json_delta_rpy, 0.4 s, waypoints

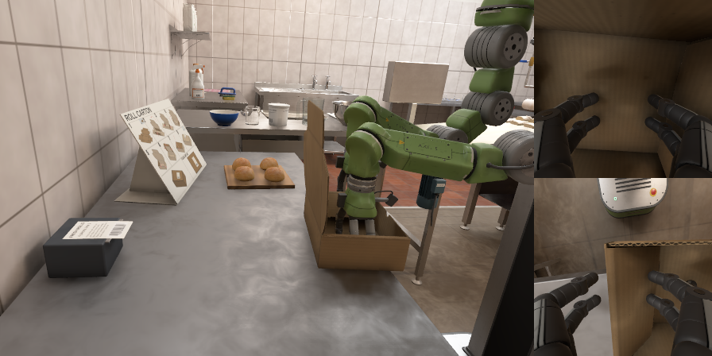R 474 -122 35, 0 0 -100, 11 99 0, 67, tips 18 -41 142, 18 42 143, -18 42 142, -18 -41 143. L 528 46 -6, 1 0 -100, 6 100 0, 66, tips 18 41 143, 18 -41 143, -18 -41 143, -18 41 143. Base. Camera 846 730 404, -14 -93 -33, -99 13 5

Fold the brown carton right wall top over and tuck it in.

{"right": {"position": {"x": -4.5, "y": 0.2, "z": -5.5}, "rotation": {"roll": 0.5, "pitch": 5.0, "yaw": 0.0}, "grip": 0.49, "thumb": {"thumb_x": 0.0, "thumb_y": 5.0, "thumb_z": -7.0}, "index": {"index_x": 0.0, "index_y": -0.9, "index_z": 0.1}, "middle": {"middle_x": 0.0, "middle_y": -0.2, "middle_z": 0.4}, "ring": {"ring_x": 0.0, "ring_y": 5.0, "ring_z": -7.0}}, "left": {"position": {"x": -1.8, "y": 0.3, "z": -9.9}, "rotation": {"roll": 0.2, "pitch": 0.4, "yaw": 0.1}, "grip": 0.56, "thumb": {"thumb_x": 0.0, "thumb_y": 0.3, "thumb_z": 0.2}, "index": {"index_x": 0.0, "index_y": -2.8, "index_z": 1.0}, "middle": {"middle_x": 0.0, "middle_y": -1.2, "middle_z": 1.0}, "ring": {"ring_x": 0.0, "ring_y": -2.6, "ring_z": 0.4}}, "base": {"forward": 0.0, "left": 0.1, "turn_left": 0.0}}
